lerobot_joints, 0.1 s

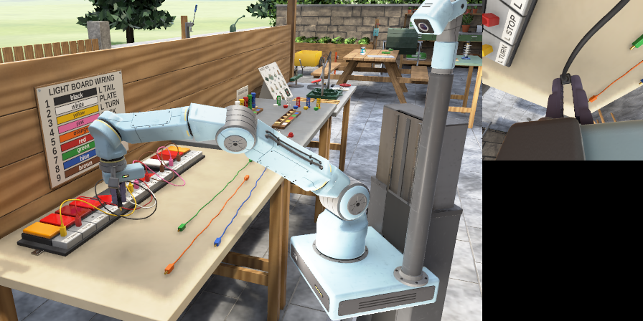R joints -10 51 -39 55 -2 99 24, 702 -70 972, 0 -2 -100, -97 -25 1, 12. Torso joints 427. Base. Camera 631 1047 1460, -23 -91 -33, -97 24 0
{"j1.pos": -10.1, "j2.pos": 50.6, "j3.pos": -38.9, "j4.pos": 55.0, "j5.pos": -2.2, "j6.pos": 98.7, "j7.pos": 24.4, "grip.pos": 16, "t1.pos": 427.3, "forward.pos": 0.0, "left.pos": 0.0, "turn_left.pos": 0.0}

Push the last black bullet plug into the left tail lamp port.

{"j1.pos": -10.4, "j2.pos": 50.5, "j3.pos": -39.4, "j4.pos": 55.2, "j5.pos": -4.8, "j6.pos": 90.6, "j7.pos": 18.7, "grip.pos": 0, "t1.pos": 427.3, "forward.pos": 0.0, "left.pos": -0.1, "turn_left.pos": 0.0}
